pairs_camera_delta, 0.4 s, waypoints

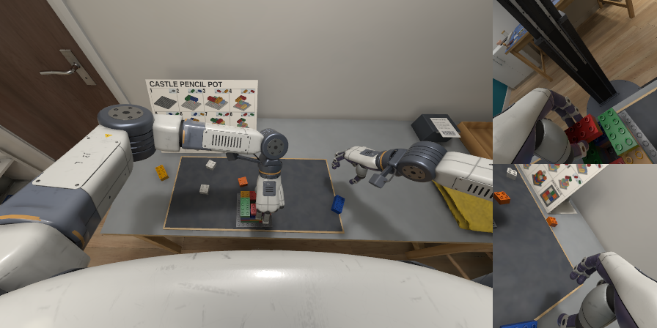R 329 30 637, 0 53 85, -51 -73 46, 55, tips 14 12 125, 24 81 126, 6 82 125, -10 40 66, -22 39 59. L 46 140 594, -1 54 84, 0 -84 54, 26, tips 15 -25 124, 24 -66 125, 6 -66 125, -10 -42 56, -22 -42 51. Base. Head -1 58. Camera 697, 0 -53 -85

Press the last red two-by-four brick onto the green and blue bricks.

R: position x=+0 y=+0 z=+0 grip=+1 thumb thumb_x=+0 thumb_y=+0 thumb_z=+0 index index_x=+0 index_y=+0 index_z=+0 middle middle_x=-1 middle_y=+0 middle_z=+0 little little_x=+0 little_y=+0 little_z=+0 | L: position x=-2 y=+10 z=+15 rotation rx=-0.1 ry=-0.1 rz=+0.3 grip=-15 thumb thumb_x=+2 thumb_y=-22 thumb_z=-6 index index_x=-2 index_y=+11 index_z=-3 middle middle_x=+0 middle_y=+10 middle_z=-4 ring ring_x=+0 ring_y=+0 ring_z=+0 little little_x=+0 little_y=+0 little_z=+0 | base forward=+0 left=+0 turn_left=+0.0
